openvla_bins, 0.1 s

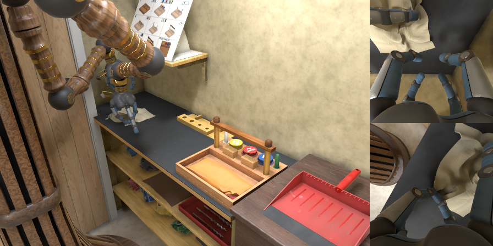R -312 -5 1614, 2 88 48, 85 -27 45, 0, tips 0 2 174, 141 0 162, 0 17 175, -141 0 162. L -349 -200 1758, 24 73 64, -97 20 15, 64, tips 0 42 179, 42 0 179, 0 -42 179, -42 0 179. Base. Camera 1531, -5 -89 -46

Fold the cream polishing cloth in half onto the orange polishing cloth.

128 128 128 128 128 128 0 128 128 128 125 128 129 128 128 128 131 128 130 128 128 128 128 128 128 85 128 128 128 128 128 128 128 128 128 128 128 128 128 128 128
